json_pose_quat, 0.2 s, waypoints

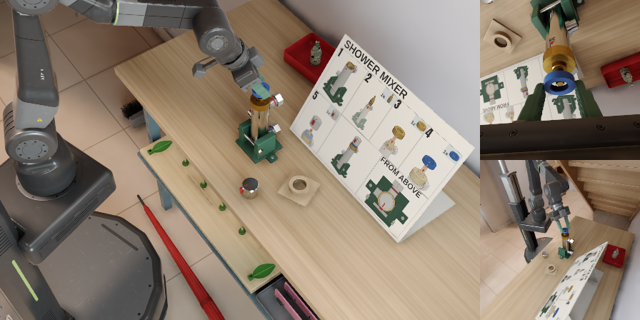R 448 -392 229, 38 -30 -87, 62 78 0, 40. Camera -406 -968 1368, 47 35 -81, 60 -80 0
{"arm": {"position": [0.448, -0.392, 0.229], "rotation": [0.237, 0.318, 0.914, -0.084], "gripper": 0.040}}

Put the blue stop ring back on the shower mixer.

{"arm": {"position": [0.449, -0.392, 0.212], "gripper": 0.031}}
